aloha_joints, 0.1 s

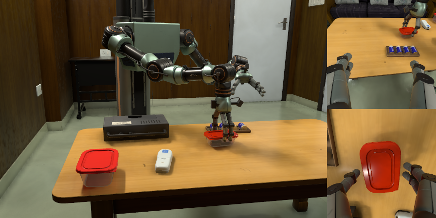R joints 60 -11 37 -6 -98 35, 669 -120 49, 0 0 -100, 90 -44 0, 98, tips 0 -58 146, 12 57 147, -12 57 147. L joints 2 42 121 64 -60 71, 540 236 146, 64 -53 -56, -64 -77 0, 126, tips 0 75 145, 12 -74 147, -12 -74 147. Torso joints 304. Base. Camera 1365 -997 420, -74 62 -24, 64 77 0
[0.027, 0.728, 2.112, 1.113, -1.051, 1.244, 1.00, 0.000, 0.075, 0.145, 0.012, -0.074, 0.147, -0.012, -0.074, 0.147, 1.039, -0.201, 0.654, -0.104, -1.702, 0.617, 0.78, 0.000, -0.058, 0.146, 0.012, 0.057, 0.147, -0.012, 0.057, 0.147, 0.304, 0.000, 0.000, 0.000]

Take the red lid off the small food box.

[0.026, 0.728, 2.112, 1.113, -1.050, 1.243, 1.00, 0.000, 0.075, 0.145, 0.012, -0.074, 0.147, -0.012, -0.074, 0.147, 1.037, -0.201, 0.653, -0.104, -1.696, 0.619, 0.78, 0.000, -0.059, 0.146, 0.012, 0.056, 0.146, -0.012, 0.056, 0.146, 0.304, 0.000, 0.000, 0.000]
